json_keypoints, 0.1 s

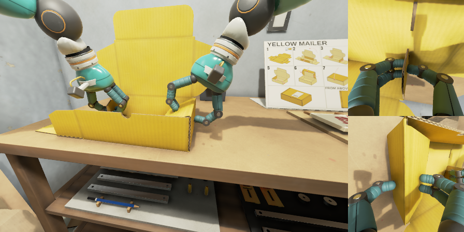R 498 41 43, 0 48 -88, -2 88 48, 44, tips 0 -29 129, 12 33 130, -12 32 131. L 537 260 25, 36 -12 -93, 1 99 -12, 0, tips 0 9 128, 12 -6 130, -12 -6 130. Base. Head 10 20. Camera 187 16 157, 93 16 -34, 17 -99 0
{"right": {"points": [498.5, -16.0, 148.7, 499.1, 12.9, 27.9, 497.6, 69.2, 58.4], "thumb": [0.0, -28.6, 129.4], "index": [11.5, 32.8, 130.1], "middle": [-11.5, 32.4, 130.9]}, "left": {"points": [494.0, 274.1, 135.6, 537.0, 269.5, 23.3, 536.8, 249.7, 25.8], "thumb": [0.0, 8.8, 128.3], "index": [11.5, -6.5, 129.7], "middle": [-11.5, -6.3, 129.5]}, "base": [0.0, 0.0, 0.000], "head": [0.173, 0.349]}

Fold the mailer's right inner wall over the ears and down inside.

{"right": {"points": [499.8, -2.7, 141.5, 500.4, 10.5, 18.7, 499.0, 65.2, 38.3], "thumb": [0.0, -26.3, 128.5], "index": [11.5, 28.4, 129.6], "middle": [-11.5, 29.3, 130.2]}, "left": {"points": [494.2, 274.1, 131.2, 536.2, 268.8, 18.4, 535.9, 249.0, 21.0], "thumb": [0.0, -7.9, 117.5], "index": [11.5, 9.4, 116.9], "middle": [-11.5, 8.5, 120.7]}}
